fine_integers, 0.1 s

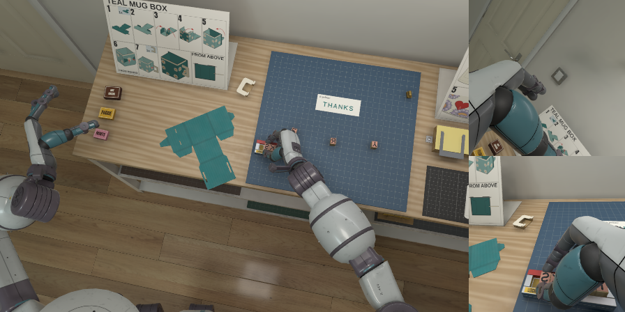R 722 -381 45, 17 56 -81, 95 -30 -1, 7, tips 22 38 153, 24 76 155, 9 55 78. L 712 116 459, 75 -59 -30, -63 -78 -5, 119, tips 21 13 152, 30 -130 154, 6 -130 154. Base. Camera 303 -375 1483, 26 7 -96, 0 -100 -8
72225,-38110,4537,-21653,-15901,-6842,749,2217,3790,15271,2360,7612,15468,880,5547,7827,71188,11566,45884,21343,-7972,16029,11900,2135,1349,15194,2993,-12956,15361,579,-13007,15449,0,0,0

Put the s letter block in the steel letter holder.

72220,-38121,4485,-21656,-15906,-6844,829,2213,3727,15291,2371,7630,15461,880,5548,7816,71198,11547,45888,21342,-7978,16028,11900,2133,1348,15194,2993,-12955,15362,580,-13005,15450,5,-18,-2
